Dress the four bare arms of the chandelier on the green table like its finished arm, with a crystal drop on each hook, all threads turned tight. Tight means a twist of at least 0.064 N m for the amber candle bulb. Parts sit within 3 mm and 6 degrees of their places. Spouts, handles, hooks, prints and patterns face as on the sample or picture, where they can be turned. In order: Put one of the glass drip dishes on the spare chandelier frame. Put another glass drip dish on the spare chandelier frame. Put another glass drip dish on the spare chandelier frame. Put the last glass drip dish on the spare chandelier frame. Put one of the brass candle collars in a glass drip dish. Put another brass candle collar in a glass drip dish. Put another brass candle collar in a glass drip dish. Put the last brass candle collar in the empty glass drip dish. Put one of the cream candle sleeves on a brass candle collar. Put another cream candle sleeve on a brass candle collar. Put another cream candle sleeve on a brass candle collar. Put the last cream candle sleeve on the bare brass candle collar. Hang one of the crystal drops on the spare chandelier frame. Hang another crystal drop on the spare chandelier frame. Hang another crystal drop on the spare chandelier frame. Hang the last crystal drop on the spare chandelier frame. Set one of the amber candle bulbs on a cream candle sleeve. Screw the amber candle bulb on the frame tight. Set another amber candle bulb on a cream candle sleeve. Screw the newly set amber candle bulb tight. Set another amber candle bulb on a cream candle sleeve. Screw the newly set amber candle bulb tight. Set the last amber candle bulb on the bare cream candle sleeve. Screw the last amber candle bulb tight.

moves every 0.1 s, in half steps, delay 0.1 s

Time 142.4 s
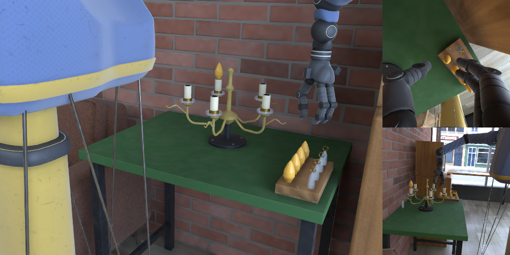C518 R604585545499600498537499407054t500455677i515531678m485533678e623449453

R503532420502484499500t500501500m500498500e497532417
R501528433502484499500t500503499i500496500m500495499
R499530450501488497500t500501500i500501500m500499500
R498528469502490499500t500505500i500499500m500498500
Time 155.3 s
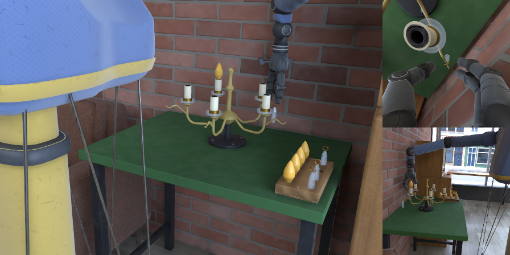C518 R591589631500600500498500600048t500464677i515534678m485534678e599467528

R496494498t500505500i500495500m500495500
R497492499e495488507
R497484499t500501500i500500501m500499500e495480512
R497474499499498498500t500504499i500498500m500497499e493474508
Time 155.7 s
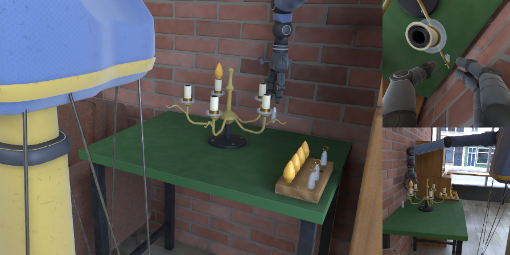C518 R591588631500600500498500600040t500468677i515531678m485531678e599466528

R499462487499492498500t500501500i500499500m500499500e503472498
R502450476500484500500t500504499i500497499m500497499
R509450451500470500500t500505499i500495499m500495499
R514450432500458500500t500499500i500499500m500500501
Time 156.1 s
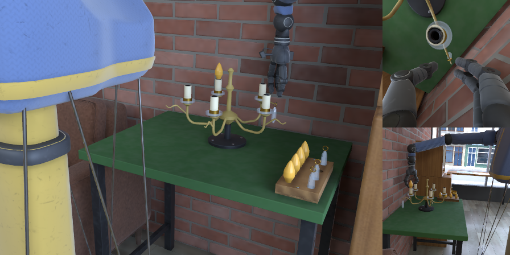C518 R592580627500600500490500599037t500470676i515530678m485529678e601459526

R516450422498444501500t500498501m500501501
R515452420498432501500e532452434
R514456419498422501500e530450430
R516458415498412501500e527454430
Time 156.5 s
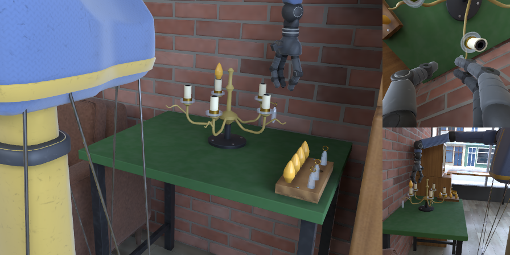C518 R596571611501600501449500586037t500469677i515529678m485529678e609449512

R518462414498408501500e524458429
R517470412498406501500e521462428
R516480415498410501500
R517488417498412501500e522496425
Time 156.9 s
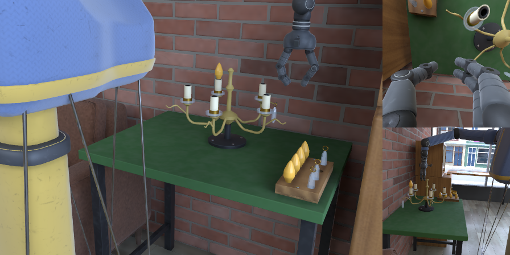C518 R600564593501600501406500535037t500469677i515529678m485529678e614439495

R518500414498412501500e521502424
R519508411498408501500e518500423
R517516412500406500500e514500428
R517524412500406500500e512504431
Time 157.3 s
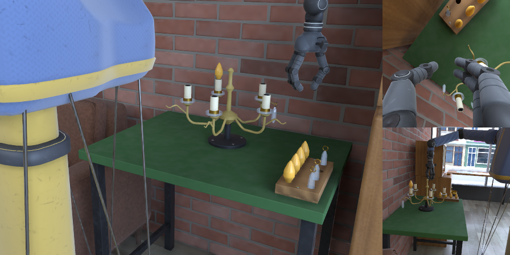C518 R604565574500600500405500470037t500469677i515529678m485529678e619437478

R516532415499408498500e509502435
R515538420500410500500
R515540425500410500500
R513544426498410501500
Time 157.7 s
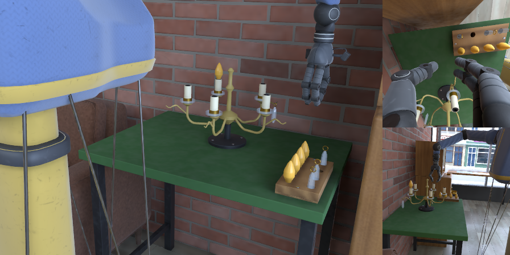C518 R608573557500600500444500417037t500469677i515529678m485529678e621437463

R513548426499410498500e505514451
R512552429500410500500e503516457
R510554441500416500500e505532456
R508558457500426500500e506564462
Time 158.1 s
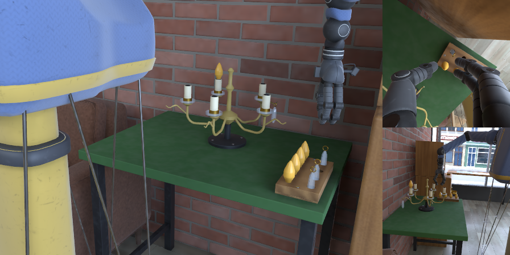C518 R612584542500600500507500400037t500469677i515529678m485529678e622440452

R504554475500440500500e506578469
R500546488500452500500e504572475
R496534498502464499500e501556490
R497520499502478499500e501534493
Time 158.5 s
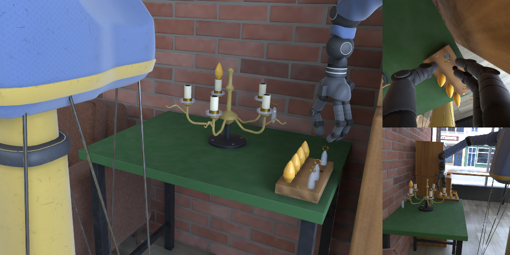C518 R613596538500600500547500412037t500469677i515529678m485529678e623453445

R497506499502490499500e499518498
R496502500500496500500
hold
R497496499
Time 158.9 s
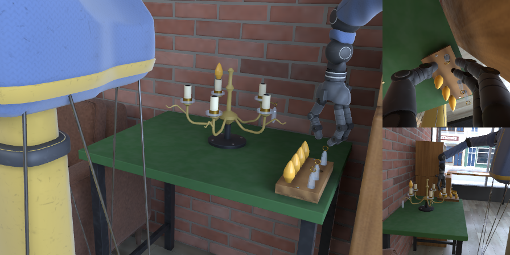C518 R613598538500600500553500415037t500469677i515529678m485529678e623458444

hold
hold
R497516499t500505500i500495500m500494500
R497536499
R496546500499502498500t500505500m500494500
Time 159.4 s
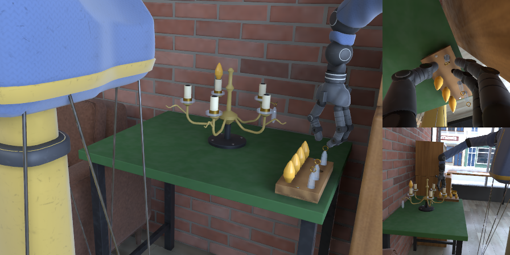C518 R613600538500600500553500415033t500471677i515527678m485527678e623458445

R497546502t500505500i500495500m500494500
R497542499t500505500i500495500m500494500
R497538499t500505500i500495500m500494500
R497526499t500505500i500495500m500494500
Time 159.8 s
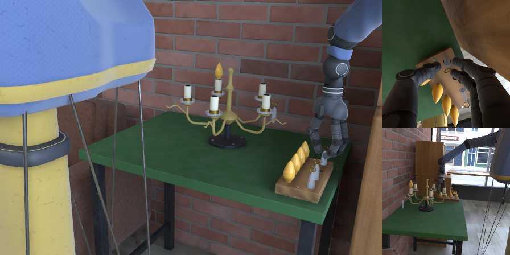C518 R613611538500600499552499415020t500478677i515521678m485519678e623463449

R497516499t500505500i500495500m500494500
R497506499t500505500i500495500m500494500
Rt500505500i500495500m500494499
Rt500505500i500495500m500494499
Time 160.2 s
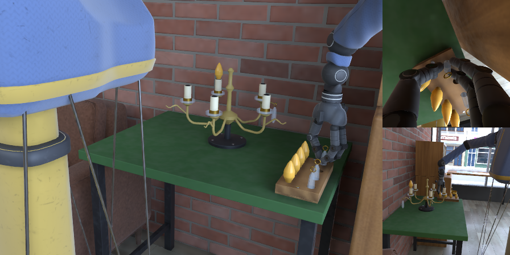C518 R613614538500600499552499415008t500484677i515515678m485513679e623465450

Rt500501500i500495500m500498500
Rt500499500i500495500
Rt500503499i500499499m500498499
Rt500507497i500498498m500496498
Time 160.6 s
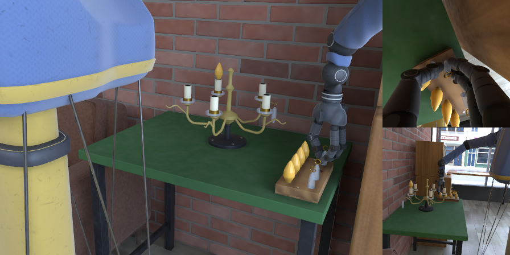C518 R613614538500600500552499415005t500484677i515511679m485511679e623465450

Ri500499499
Rt500506498
Rt500504499
Ri500497499
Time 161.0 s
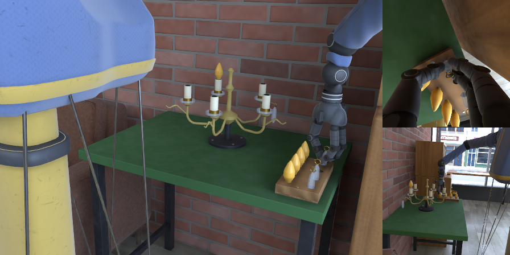C518 R613614538500600500552499415002t500487676i515512678m485511678e623465450

R497486499
R497476499
R497468499
R497466499
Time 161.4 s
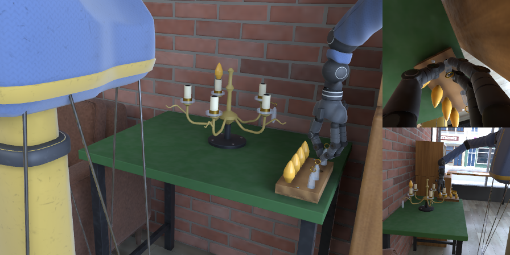C518 R613611538501600500552499415003t500486677i515512678m485510678e623465449

R497458499500504500500
R495450503500510500500e500480488
R485432511500526500500e501476493
R472420520500544500500
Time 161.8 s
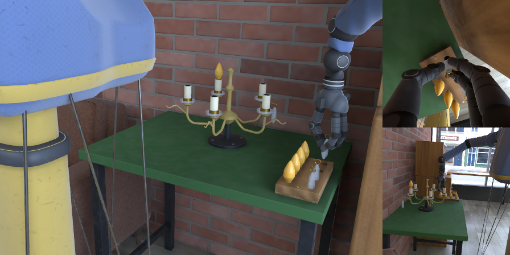C518 R612602538501600500548500412003t500486677i515512678m485511678e623461446

R458416528500560500500t500505498m500495498
R452426534498570501500i500496499
R448452538498576501500t500506498i500496498m500494498e499490539
R446484539500576500500e501500546
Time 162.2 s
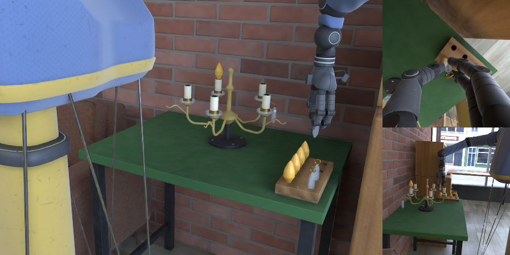C518 R604587544500600500504500400002t500486677i515512678m485510678e623457447

R446520539500576500500e500520553
R450546537500576500500e498532558
R460556527500572500500
R476544518500566500500
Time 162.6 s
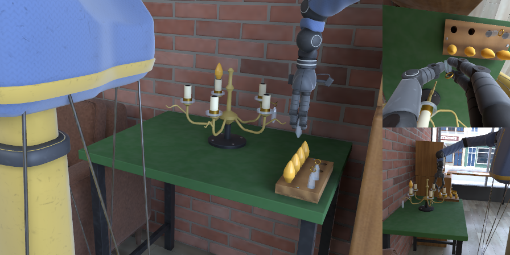C518 R594593552501600500451500413002t500487677i515512678m485510678e623459459

R484530509501550502500
R489520504500532500500
R492506502502516499500
R497498502
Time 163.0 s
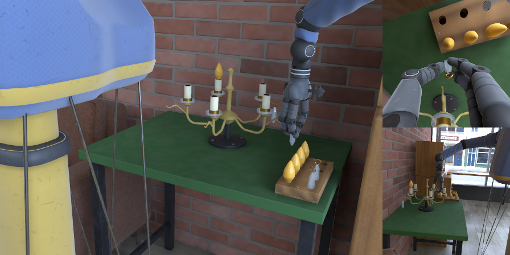C518 R591599554500600500426500433002t500487677i515512678m485510678e623465463

hold
hold
R493498508500498500500
R490500519
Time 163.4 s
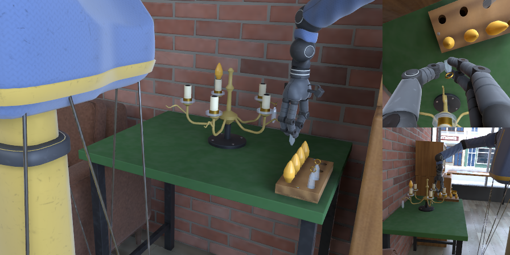C518 R591599555500600500425500434002t500487677i515512678m485510678e623466463

R489502529500496500500
R488502532500494500500
R483504528
R484504521e495502528
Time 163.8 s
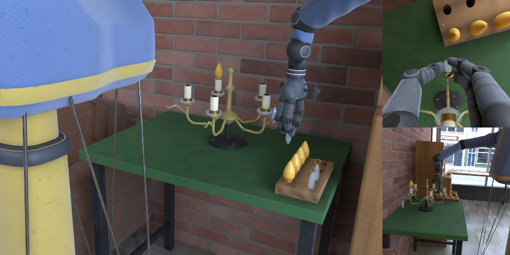C518 R589600561500600500427500431002t500487677i515512678m485510678e622466469

R486504512
R489502509502504499500
R491504505506514499500
R492502507510524497500
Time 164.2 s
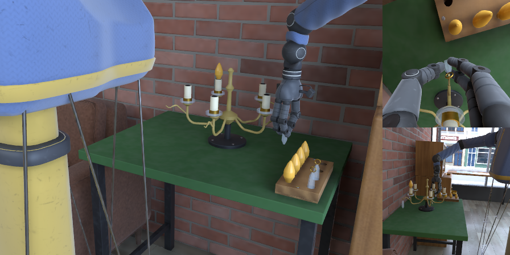C518 R587602564500600501426501433002t500487677i515512678m485510678e621467473

R493502504510530497500
R491502505510532497500
R491504505512534498500
R492504507512532498500
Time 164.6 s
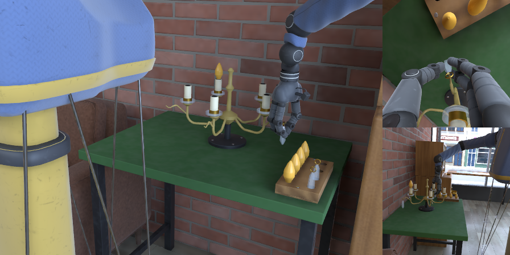C518 R586603565503600508413507451002t500487677i515512678m485510678e622469470

R495506503508524498500
R496504500506516499500
R496502500
hold
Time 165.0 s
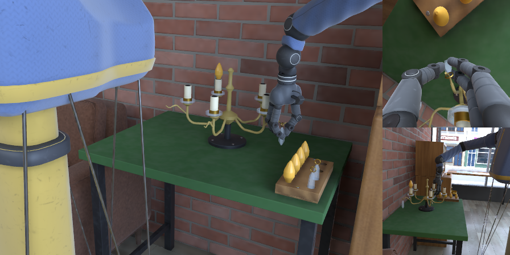C518 R585604566506599513406510466001t500487677i515512677m485510678e622472467

hold
R498500501
R497498499
hold
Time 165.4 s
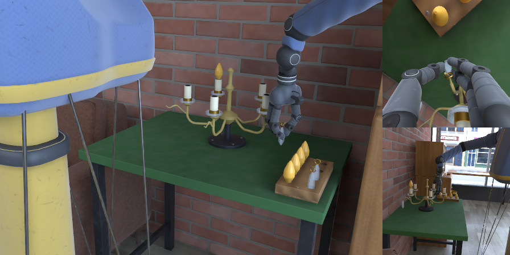C518 R585604566506599513406510467001t500487677i515511677m485510678e622472467

R497498499
Ri500498500
R497496499
hold
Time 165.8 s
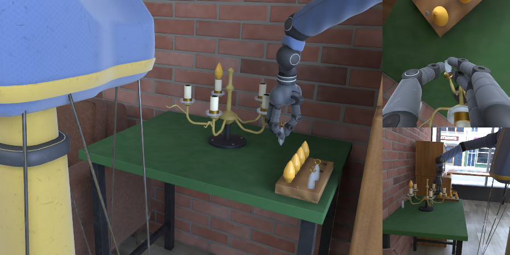C518 R585604566506599513406510466002t500487677i515512678m485510678e622472467

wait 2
Ri500497499
R497500499t500502499i500498500m500497499
R498502501t500499500i500501500m500501500
R498502501t500498500i500502500m500502500
Rt500497500i500504500m500503500
